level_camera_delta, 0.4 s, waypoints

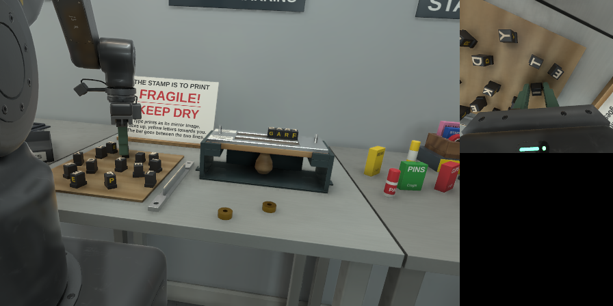R -257 227 694, 0 100 -1, -32 0 95, 27. Base. Camera 251, 2 31 95, 100 -6 0

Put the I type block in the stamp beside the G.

R500500501500500500484
